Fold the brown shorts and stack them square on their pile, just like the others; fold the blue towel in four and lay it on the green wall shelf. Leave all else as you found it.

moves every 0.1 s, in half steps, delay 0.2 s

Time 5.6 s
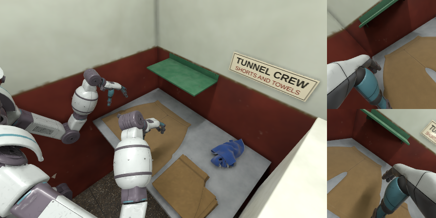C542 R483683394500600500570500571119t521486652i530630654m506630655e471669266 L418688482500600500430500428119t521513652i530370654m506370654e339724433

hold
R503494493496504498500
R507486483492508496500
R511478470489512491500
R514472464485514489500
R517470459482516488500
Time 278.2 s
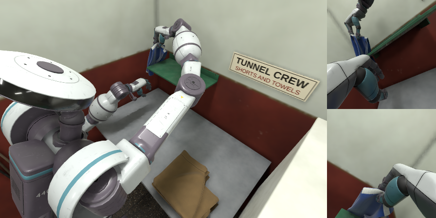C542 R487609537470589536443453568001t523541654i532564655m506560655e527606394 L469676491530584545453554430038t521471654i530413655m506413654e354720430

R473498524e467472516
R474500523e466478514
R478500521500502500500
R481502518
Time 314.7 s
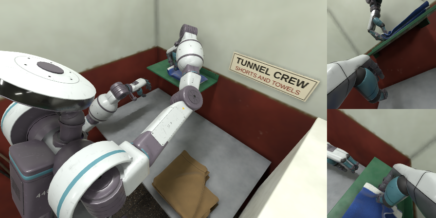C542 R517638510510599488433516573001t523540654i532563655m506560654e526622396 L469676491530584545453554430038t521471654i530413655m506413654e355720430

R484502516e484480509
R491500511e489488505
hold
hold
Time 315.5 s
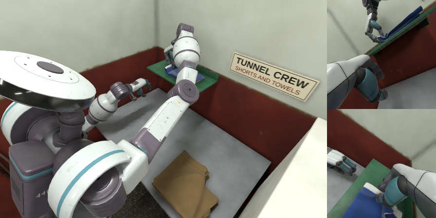C542 R513638514511599487433517573001t523540655i532563655m506560654e522616399 L469676491530584545453554430038t521471654i530413655m506413654e354720430

R495500506t498501498i497511500m500516501e499488498
R496500505t497488499i496524501m500531503e499488498
R495498506503500500500t499485500i498524500m500526501e502490499
R495498506t500484500i498520499m500517499e500494497
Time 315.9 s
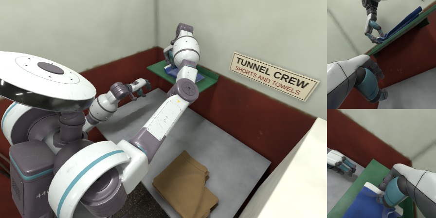C542 R512638514511599487434517573008t522540653i531568656m506569654e521615399 L469676491530584545453554430038t521471654i530413655m506413654e355720430

R496500505501500502500t500493499i499509498m500504498e498490501
R495498506t500499500i500503499e497490500
R496500505501500502500e500492497
R493500505e500490497
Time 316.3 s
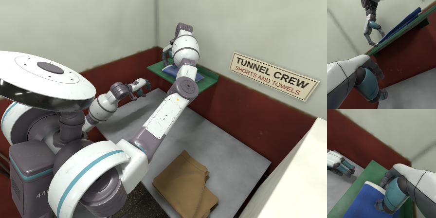C542 R511638516511599488433516573045t521524653i529590655m506591654e521612399 L469676491530584545453554430038t521471654i530413655m506413654e354720430

R496496505501500502500t500501500e498488497
R495500506502500503500e499494498
R491498509505500504500e505496497
R491496511506500505500e505498494
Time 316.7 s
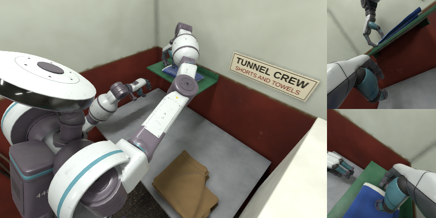C542 R510638517510599489433515573044t521525654i530590655m506590654e521610399 L469676491530584545453554430038t521471654i530413655m506413654e355720430

R490496510507500507500e510500493
R490496510507500507500e510498493
R489492512509500509500e507498495
R489494512509500509500e507502495
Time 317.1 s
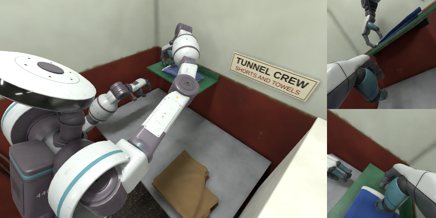C542 R508637519506600494433509574044t521526653i530590655m506590654e522609398 L469676491530584545453554430038t521471654i530413655m506413654e355720430

R489496512507500507500e505502494
R489496512507500507500e505500494
R488496511507500507500e509498491
R490496510509500509500e511500495
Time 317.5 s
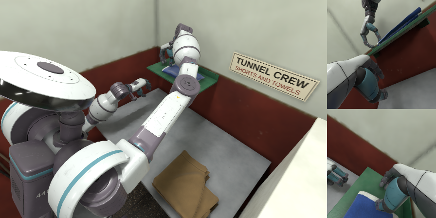C542 R505636522501600499432501574044t521526653i530590655m506590654e523609398 L469676491530584545453554430038t521471654i530413655m506413654e355720430

R488496511509500509500e510502493
R489494512507500507500
R490490510505502504500
R490482507504504502500
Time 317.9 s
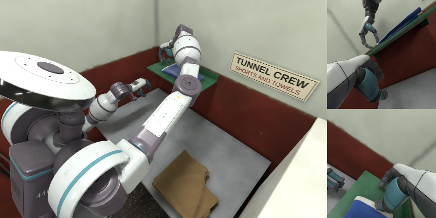C542 R503635524495600505433493574044t521526653i530590655m506590654e524609397 L469676491530584545453554430038t521471654i530413655m506413654e355720430

R490476502504506502500
R491472501504506502500
R492468499504506502500
R490466497502506503500
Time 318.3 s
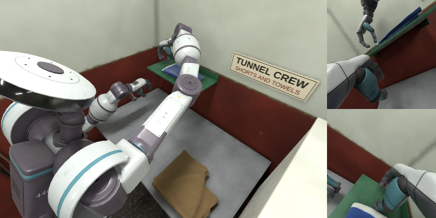C542 R501631526494599508435490575044t521526653i530590655m506590654e525608396 L469676491530584545453554430038t521471654i530413655m506413654e355720430

R491466494502508503500
R491466491504508502500e522482479
R492466486504508502500
R493466483504506502500
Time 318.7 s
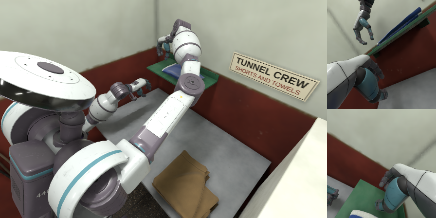C542 R499624525492599510439487578044t521526653i530590655m506590654e527606395 L469676491530584545453554430038t521471654i530413655m506413654e355720430

R493470480502506503500
R495472482502506503500
R496476483502506503500
R496480483502504503500
